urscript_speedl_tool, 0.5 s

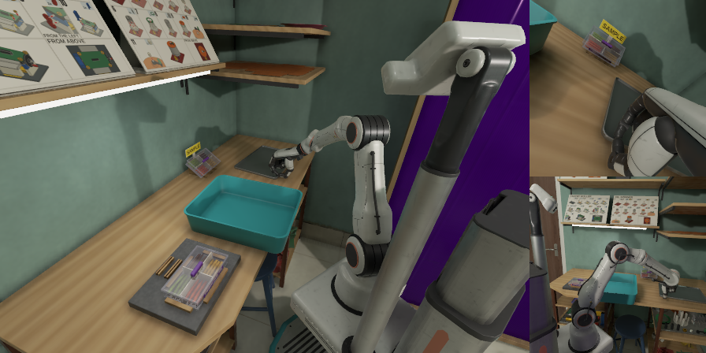R 98 645 1148, -13 99 7, -82 -15 55, 0, tips 24 57 155, 27 75 157, 9 64 89, -14 61 80, -31 59 72. Base. Camera 652, 2 49 87, 100 -4 0

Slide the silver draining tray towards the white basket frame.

speedl(in_tool([-0.121, 0.026, 0.003, 0.00, 0.04, -0.24]), a=5)
rq_move(255)
set_thumb([0.000, 0.000, 0.000])
set_index([0.000, 0.000, 0.000])
set_middle([0.000, 0.000, 0.000])
set_ring([0.000, 0.000, 0.000])
set_little([0.000, 0.000, 0.000])
set_base([0.000, 0.000, 0.000])
